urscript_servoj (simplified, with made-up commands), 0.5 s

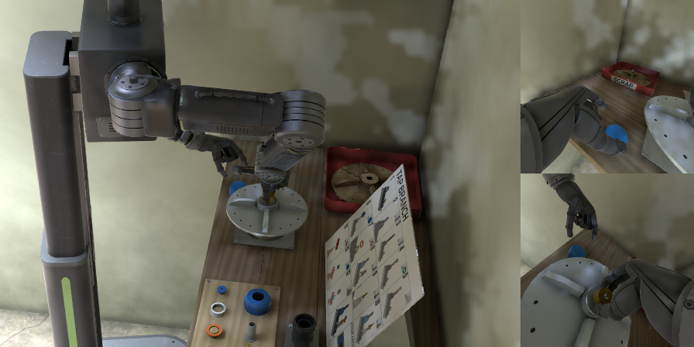R joints 94 14 -143 110 1 -20 96, 380 17 104, 0 2 -100, 33 94 2, 23, tips 11 18 105, 20 52 105, 5 54 104, -8 33 53, -17 33 47. L joints -43 27 -15 123 -37 -26 117, 314 176 74, 47 -57 -67, -77 -63 -1, 43, tips 13 -1 105, 13 -77 106, 5 -36 62, -9 -34 55, -18 -33 50. Torso joints 899. Base. Camera 94 -1470 1279, 14 79 -59, 99 -13 6
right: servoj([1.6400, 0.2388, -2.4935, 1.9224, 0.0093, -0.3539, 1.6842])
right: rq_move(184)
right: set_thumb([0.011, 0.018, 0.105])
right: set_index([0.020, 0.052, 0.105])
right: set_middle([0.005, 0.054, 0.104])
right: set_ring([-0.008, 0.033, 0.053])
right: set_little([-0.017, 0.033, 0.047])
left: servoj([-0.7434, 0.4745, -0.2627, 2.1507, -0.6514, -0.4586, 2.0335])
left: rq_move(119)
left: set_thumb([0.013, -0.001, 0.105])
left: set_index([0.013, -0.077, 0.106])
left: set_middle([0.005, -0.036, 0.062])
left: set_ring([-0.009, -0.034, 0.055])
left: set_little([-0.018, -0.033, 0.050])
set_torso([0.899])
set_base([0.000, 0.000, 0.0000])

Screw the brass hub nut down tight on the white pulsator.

right: servoj([1.2818, 0.2491, -2.1170, 2.0018, 0.3877, -1.4098, 2.0358])
right: rq_move(231)
right: set_thumb([0.015, 0.032, 0.101])
right: set_index([0.019, 0.049, 0.104])
right: set_middle([0.005, 0.052, 0.103])
right: set_ring([-0.008, 0.033, 0.049])
right: set_little([-0.017, 0.033, 0.044])
left: rq_move(118)
left: set_ring([-0.009, -0.034, 0.054])
set_base([0.000, 0.000, 0.0006])
